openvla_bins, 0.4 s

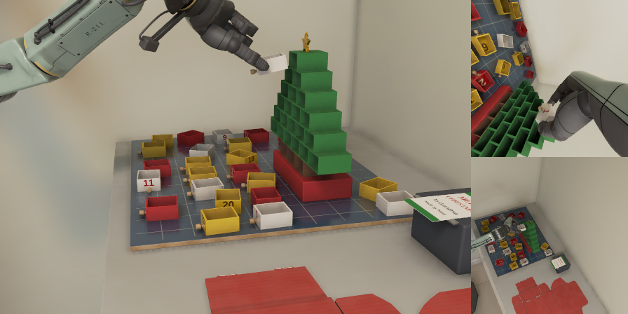R 40 -176 892, 80 55 25, -8 -31 95, 23, tips 19 27 149, 20 84 150, 8 54 75, -14 52 68. Base. Camera 363, -1 -95 -31

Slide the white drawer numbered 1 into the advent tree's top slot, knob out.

136 125 129 128 128 128 17 128 128 128 128 128 128 128 128 128 128 128 128 128 128 128
